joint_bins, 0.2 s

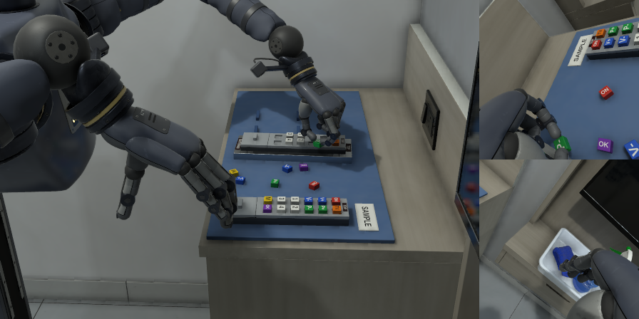R joints 102 104 -63 144 -85 86 -139, 319 -348 260, 0 0 -100, 100 0 0, 96, tips 15 -12 123, 21 106 124, 4 106 125, -13 107 122, -28 104 102. L joints 107 54 -126 102 101 -28 -8, 556 212 59, 3 -2 -100, -68 73 -3, 5, tips 18 -32 107, 18 -60 108, 6 -45 62, -10 -43 56, -22 -41 51. Torso joints 612. Base. Camera 403 -959 643, -1 89 -47, 100 0 -3

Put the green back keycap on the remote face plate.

127 131 125 129 126 125 127 255 128 128 128 128 128 128 128 128 128 128 128 128 128 128 128 95 135 172 109 165 93 46 0 128 128 128 128 128 128 128 128 128 128 128 128 128 128 128 131 128 128 128
